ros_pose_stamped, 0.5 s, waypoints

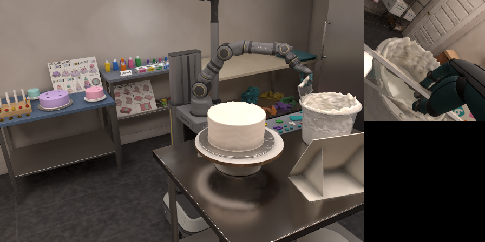R 494 393 278, 17 5 -98, 91 38 17, 0, tips 8 26 105, 18 36 99, 3 40 101. Base. Camera 1791 -907 895, -83 37 -42, 42 90 -4
pose: {position: {x: 0.4939, y: 0.3928, z: 0.2783}, orientation: {x: 0.551, y: 0.830, z: 0.067, w: 0.057}}
gripper: {position: 0.0003}
thumb: {thumb_x: 0.0082, thumb_y: 0.0255, thumb_z: 0.1050}
index: {index_x: 0.0178, index_y: 0.0365, index_z: 0.0994}
middle: {middle_x: 0.0027, middle_y: 0.0404, middle_z: 0.1011}
base: {forward: 0.0000, left: 0.0000, turn_left: 0.000}

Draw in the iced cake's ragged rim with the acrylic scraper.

pose: {position: {x: 0.4988, y: 0.3719, z: 0.2745}, orientation: {x: 0.551, y: 0.830, z: 0.067, w: 0.057}}
gripper: {position: 0.0000}
thumb: {thumb_x: 0.0109, thumb_y: 0.0412, thumb_z: 0.1007}
index: {index_x: 0.0162, index_y: 0.0302, index_z: 0.0955}
middle: {middle_x: 0.0038, middle_y: 0.0355, middle_z: 0.0981}
base: {forward: 0.0000, left: 0.0001, turn_left: 0.000}
